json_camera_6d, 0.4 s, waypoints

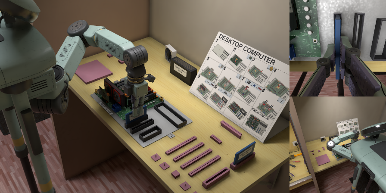R -33 55 1335, 0 80 60, 59 48 -65, 6. Base. Camera 1761, 0 -80 -60
{"arm": {"position": [-0.033, 0.055, 1.335], "rotation": [0.808, -0.349, 0.475, 0.589, 0.483, -0.647], "gripper": 0.006}, "base": [0.000, 0.000, 0.000]}

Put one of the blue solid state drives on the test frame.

{"arm": {"position": [-0.033, 0.056, 1.335], "rotation": [0.808, -0.350, 0.474, 0.589, 0.483, -0.647], "gripper": 0.021}, "base": [0.000, 0.000, 0.000]}
